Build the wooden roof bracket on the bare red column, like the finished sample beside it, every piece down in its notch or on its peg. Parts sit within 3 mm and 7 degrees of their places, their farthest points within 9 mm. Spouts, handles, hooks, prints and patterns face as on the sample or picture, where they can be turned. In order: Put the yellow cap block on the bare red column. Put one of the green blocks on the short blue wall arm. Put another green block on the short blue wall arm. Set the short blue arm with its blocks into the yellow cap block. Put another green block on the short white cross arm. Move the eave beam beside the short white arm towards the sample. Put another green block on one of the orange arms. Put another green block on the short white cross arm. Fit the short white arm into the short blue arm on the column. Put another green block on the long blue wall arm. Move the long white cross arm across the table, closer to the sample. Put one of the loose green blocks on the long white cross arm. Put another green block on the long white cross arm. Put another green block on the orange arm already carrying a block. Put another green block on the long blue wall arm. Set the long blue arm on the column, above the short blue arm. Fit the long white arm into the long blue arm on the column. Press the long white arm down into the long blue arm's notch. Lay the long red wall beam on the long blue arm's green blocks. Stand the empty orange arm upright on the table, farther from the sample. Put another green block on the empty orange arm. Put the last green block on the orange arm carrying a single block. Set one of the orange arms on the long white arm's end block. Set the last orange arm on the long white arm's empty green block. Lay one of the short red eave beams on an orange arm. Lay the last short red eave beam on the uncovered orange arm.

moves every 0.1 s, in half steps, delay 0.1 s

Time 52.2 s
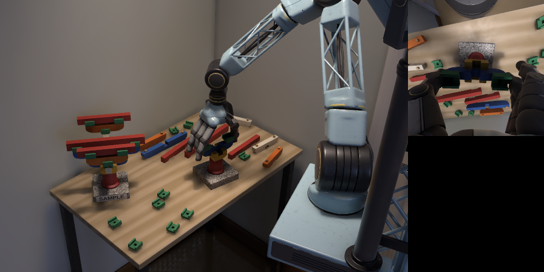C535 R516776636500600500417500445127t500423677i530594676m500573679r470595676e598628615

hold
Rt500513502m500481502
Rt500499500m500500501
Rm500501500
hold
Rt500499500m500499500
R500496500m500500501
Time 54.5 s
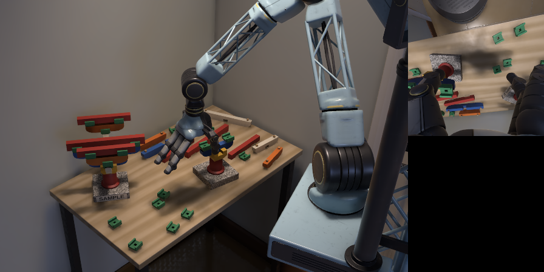C535 R498770607500600500417500445142t500417676i530622660m500582678r470625657e582622605

hold
R500500500
R498500499t500501500i500503497m500498500
R492504489500502500500t500505500m500494500
R485506476502506501500t500508500m500491500
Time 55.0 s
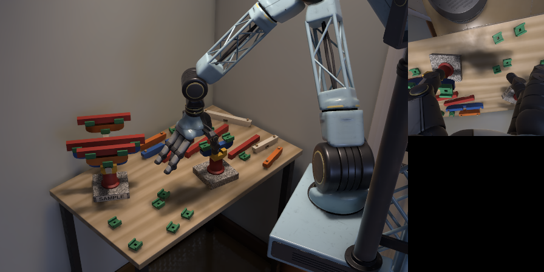C535 R497770606500600500416500445138t500418676i530622660m500579678r470623658e581622605

R472512458505514503500t500511500i500503497m500490500
R461516441507524504500m500490500e442490465
R454520433509530505500t500507500m500489500e436498471
R452520432511532506500t500505499m500488500e439508483
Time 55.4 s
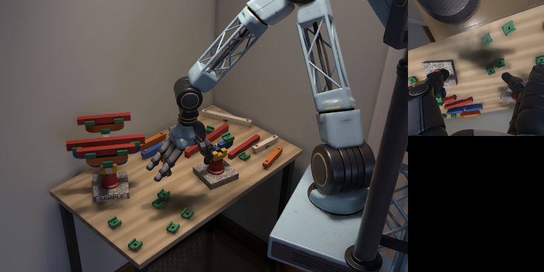C535 R489774595498600505409500459115t500429676i530621660m500567678r470623658e570620600

R453520430511534506500t500506499m500488500e438516494
R453520430509534505500t500507499m500488500e435522499
R453522430509532505500t500508500m500489500e431530502
R450522428512534504500t500509500m500489500e425540505
